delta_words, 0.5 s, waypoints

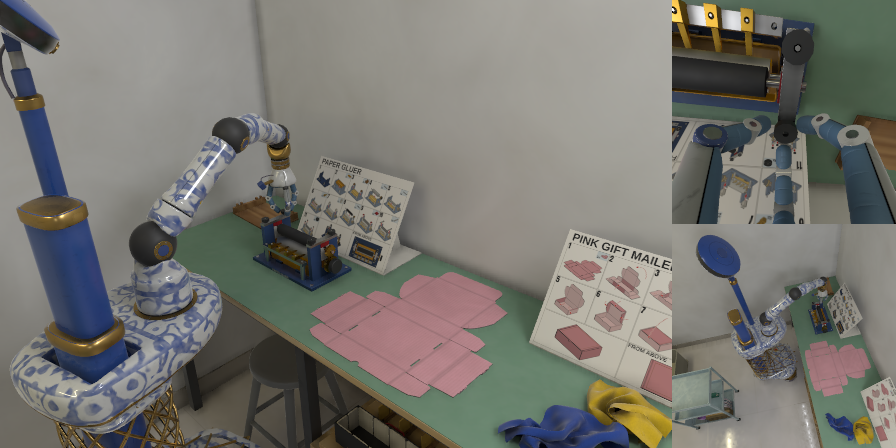R -212 761 1747, 0 100 0, -34 0 94, 32, tips 0 -24 147, 20 12 146, -21 12 147. Base. Camera 915, -2 43 90, 100 6 0

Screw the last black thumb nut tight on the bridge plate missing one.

R down 1 ccw 64 open 1t500500500i500500500m500500500 B500500500
